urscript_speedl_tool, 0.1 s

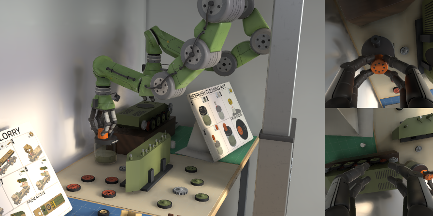R -27 398 1833, 0 100 0, -49 0 -87, 42, tips 18 -29 147, 18 29 147, -18 29 147, -18 -29 147. L -216 508 1673, 0 100 0, 78 0 -63, 16, tips 20 16 145, 18 -16 145, -18 -17 145, -18 17 145. Base. Camera 639, 1 24 97, 100 -4 0

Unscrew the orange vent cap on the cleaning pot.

speedl(in_tool([0.000, 0.000, 0.000, 0.00, 0.00, 0.00]), a=5) # right
rq_move(170) # right
set_thumb([0.000, 0.000, 0.000]) # right
set_index([0.000, 0.000, 0.000]) # right
set_middle([0.000, 0.000, 0.000]) # right
set_ring([0.000, 0.000, 0.000]) # right
speedl(in_tool([0.004, -0.001, -0.007, 0.00, 0.00, -1.06]), a=5) # left
rq_move(221) # left
set_thumb([0.001, 0.022, 0.005]) # left
set_index([0.000, -0.027, 0.007]) # left
set_middle([0.000, -0.031, 0.005]) # left
set_ring([0.000, 0.030, 0.005]) # left
set_base([0.000, 0.000, 0.00])
